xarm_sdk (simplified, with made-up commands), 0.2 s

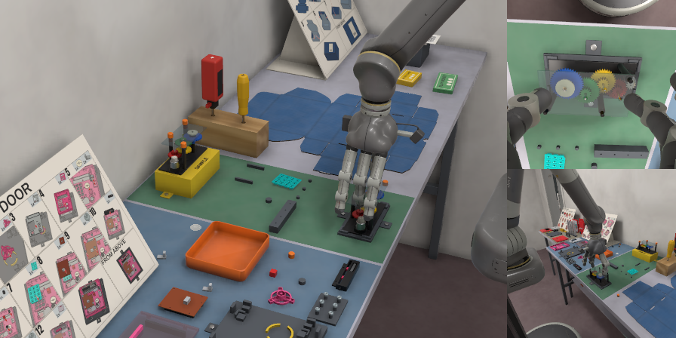R 433 -87 88, 0 0 -100, -7 100 0, 83, tips 0 -58 176, 30 94 177, 0 48 179, -30 95 176. Base. Camera -36 1360 1002, 39 -77 -50, -89 -46 1
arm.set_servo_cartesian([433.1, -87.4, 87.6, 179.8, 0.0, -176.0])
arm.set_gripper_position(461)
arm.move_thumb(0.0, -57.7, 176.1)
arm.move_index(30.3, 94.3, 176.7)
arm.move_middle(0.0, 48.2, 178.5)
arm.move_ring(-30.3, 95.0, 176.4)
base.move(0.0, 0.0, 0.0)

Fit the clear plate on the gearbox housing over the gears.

arm.set_servo_cartesian([433.0, -87.3, 86.7, 179.9, 0.0, -176.0])
arm.set_gripper_position(496)
arm.move_thumb(0.0, -61.0, 176.2)
arm.move_index(30.3, 94.2, 176.8)
arm.move_middle(0.0, 51.3, 178.4)
arm.move_ring(-30.3, 94.9, 176.5)
base.move(-0.1, -0.1, 0.0)
